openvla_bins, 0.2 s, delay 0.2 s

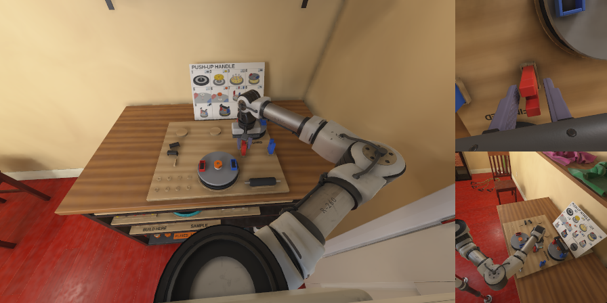R 74 -25 692, 0 66 75, -100 6 -5, 34. Base. Head -4 49. Camera 571, 0 -66 -75

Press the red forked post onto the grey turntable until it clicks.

128 128 128 128 128 128 1 128 128 128 128 128
